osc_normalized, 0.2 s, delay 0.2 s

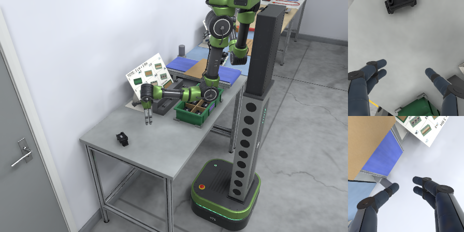R 455 -484 1196, 83 30 -47, 22 61 76, 28, tips 0 -23 146, 12 22 146, -12 22 146. L 433 393 989, 0 1 -100, 70 -72 -1, 81, tips 0 50 145, 12 -48 147, -12 -49 147. Base. Camera -440 1560 2032, 41 -70 -58, -87 -50 -1

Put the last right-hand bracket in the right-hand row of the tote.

[-0.001, 0.002, 0.001, 0.000, 0.000, 0.000, 0.55, 0.000, 0.000, 0.000, 0.000, 0.000, 0.000, 0.000, 0.000, 0.000, 0.170, 0.244, -0.049, 0.009, -0.014, 0.157, -0.29, 0.000, 0.000, 0.000, 0.000, 0.000, 0.000, 0.000, 0.000, 0.000, 0.000, 0.000, 0.000]
